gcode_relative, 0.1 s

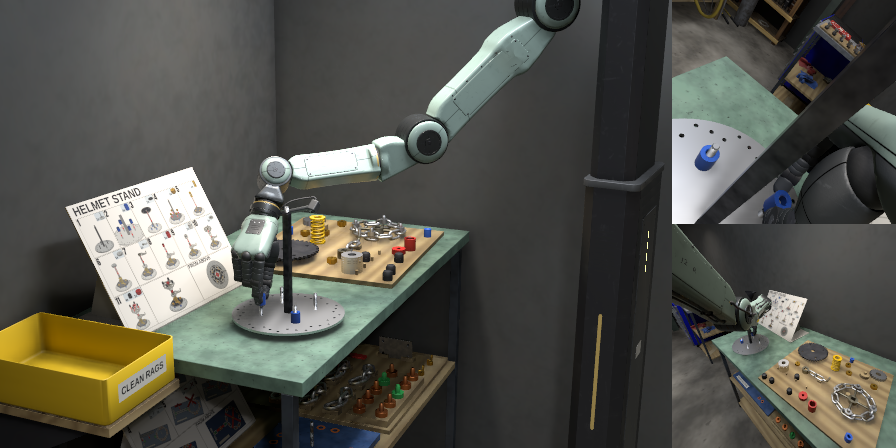R 483 563 64, -1 4 -100, -18 98 5, 5, tips 19 38 148, 21 71 150, 8 53 76, -13 51 68. Camera -607 2163 763, 48 -84 -27, -87 -49 0

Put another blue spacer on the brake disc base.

G91 G1 X0.7 Y0.0 Z-9.2 A0.0 B0.0 C0.0 S4.0
M100 (thumb) -0.9 -3.9 1.0
M100 (index) -1.1 3.3 0.1
M100 (ring) 0.0 -1.8 -0.1
